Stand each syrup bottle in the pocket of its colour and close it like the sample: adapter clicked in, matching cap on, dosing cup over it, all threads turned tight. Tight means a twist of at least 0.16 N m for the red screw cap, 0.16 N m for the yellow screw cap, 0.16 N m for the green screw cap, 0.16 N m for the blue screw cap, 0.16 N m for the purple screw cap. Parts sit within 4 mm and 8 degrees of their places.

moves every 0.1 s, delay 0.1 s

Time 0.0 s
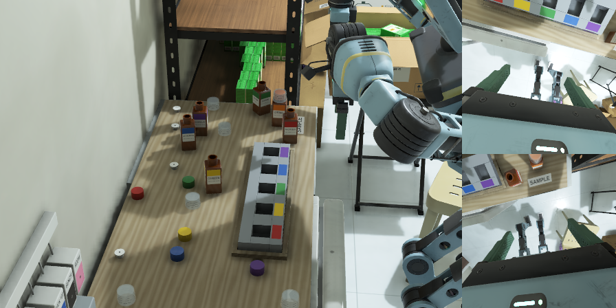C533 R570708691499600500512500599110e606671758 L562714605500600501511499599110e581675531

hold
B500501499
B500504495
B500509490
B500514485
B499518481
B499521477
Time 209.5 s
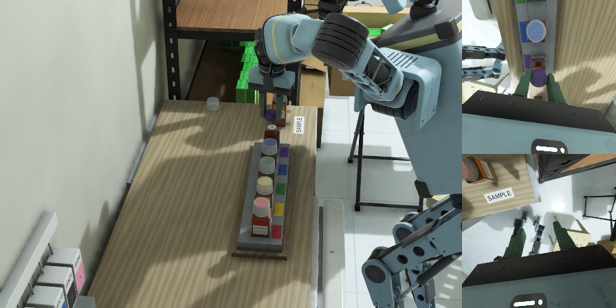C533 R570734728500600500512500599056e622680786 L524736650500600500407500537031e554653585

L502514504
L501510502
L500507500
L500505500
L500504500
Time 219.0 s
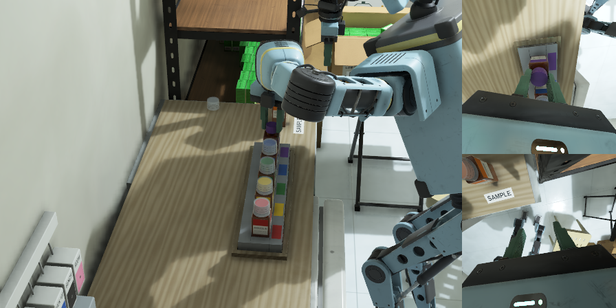C533 R570734728500600500512500599056e622680786 L525746652500600500585500447031e539680577

L500500500500556499500
L500500500500556499500
L500500500500557500500
L500501500500557500500e498508499
L500501500500556499500
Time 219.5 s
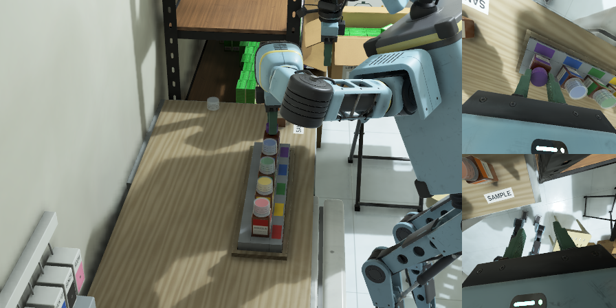C533 R570734728500600500512500599056e622680786 L525746652500600500494500400031e538683576

L500500500500556499500
L500500501500556500500
L500500501500553500500
L500500500501533500500
L500500500501511500500
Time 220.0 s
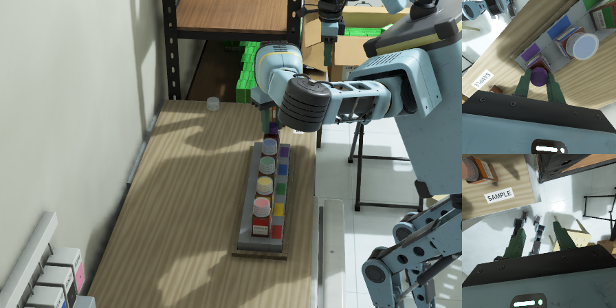C533 R570734728500600500512500599056e622680786 L525746652500600499410500456031e537685576

hold
hold
L500500501500500500515
hold
hold
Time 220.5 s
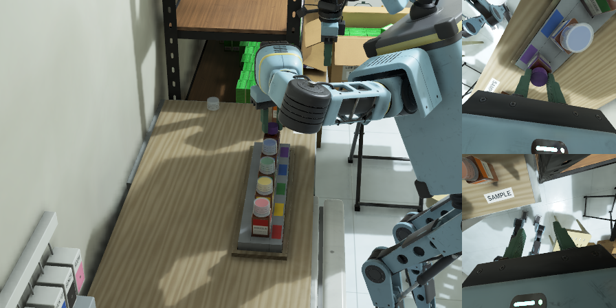C533 R570734728500600500512500599056e622680786 L525746652500600500406500465042e537686576

hold
L500500500500497500500
L500500500500479500500
L500500500500460500500
L500500500500453500500e500501499
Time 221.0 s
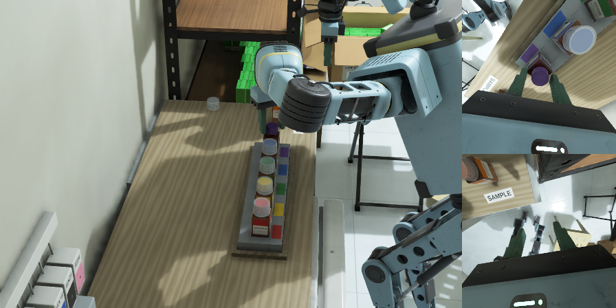C533 R570734728500600500512500599056e622680786 L525746652500600500412500453046e537685576

L500500500500451501500
L500500499500451501500
L500500500500451500500
L500500500500451500500
L500500500500451501500
